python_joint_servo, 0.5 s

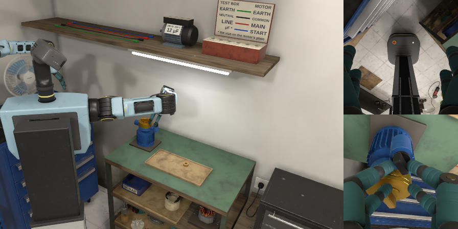R joints 48 94 -62 85 115 -72 -169, 405 -517 181, 14 32 -94, -91 42 0, 15, tips 18 -15 131, 19 16 131, -19 18 131, -19 -20 132. L joints 144 8 -131 80 -31 81 -44, 473 41 416, 0 0 -100, 0 -100 0, 112, tips 19 66 131, 19 -66 131, -19 -66 131, -19 66 131. Torso joints 814. Base. Camera -1115 -222 1038, 86 -23 -46, -24 -97 4
right.servo_j([0.844, 1.645, -1.087, 1.489, 2.000, -1.254, -2.957])
right.gripper.move(0.015)
right.move_thumb(0.018, -0.015, 0.131)
right.move_index(0.019, 0.016, 0.131)
right.move_middle(-0.019, 0.018, 0.131)
right.move_ring(-0.019, -0.020, 0.132)
left.servo_j([2.511, 0.135, -2.294, 1.390, -0.547, 1.407, -0.773])
left.gripper.move(0.112)
left.move_thumb(0.019, 0.066, 0.131)
left.move_index(0.019, -0.066, 0.131)
left.move_middle(-0.019, -0.066, 0.131)
left.move_ring(-0.019, 0.066, 0.131)
torso.move(0.814)
base.move(0.000, 0.000, 0.000)

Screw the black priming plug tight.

right.servo_j([0.815, 1.732, -1.110, 1.613, 1.979, -1.071, -2.569])
right.gripper.move(0.010)
right.move_thumb(0.019, -0.012, 0.131)
right.move_index(0.019, 0.014, 0.131)
right.move_middle(-0.019, 0.010, 0.131)
right.move_ring(-0.019, -0.009, 0.131)
